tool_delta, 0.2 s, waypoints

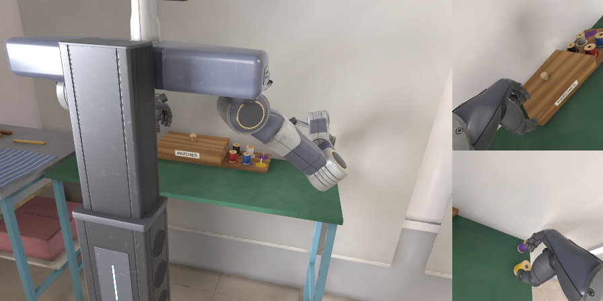R 391 537 1214, 7 99 12, 51 -14 85, 47, tips 15 16 124, 23 77 125, 6 78 125, -10 40 66, -21 39 60. L -247 468 1307, 3 99 10, -47 10 -88, 45, tips 15 -16 125, 20 -77 125, 4 -76 125, -12 -77 121, -27 -79 109. Base. Camera 631, 1 40 92, 100 -4 0

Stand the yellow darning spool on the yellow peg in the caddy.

R477505511500499503501t500500500i500500500m500500500r500500500l500500500 L500500500500500500499t500500500i500500500m500500500l500501500
